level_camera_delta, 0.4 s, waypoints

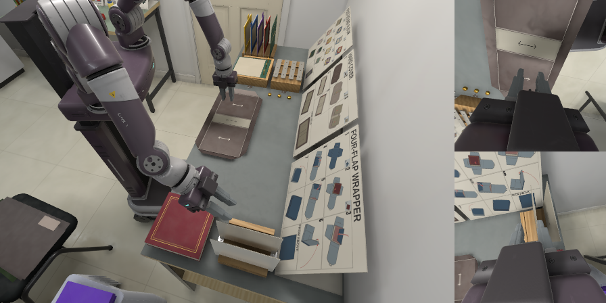R -18 549 246, 67 71 -21, -29 0 -96, 30. L -20 677 838, 8 100 -2, -95 8 29, 28. Base. Camera 1604, -3 79 61, 100 3 0

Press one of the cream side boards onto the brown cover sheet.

R512511490501500505500 L504524485501500502478 B500500500
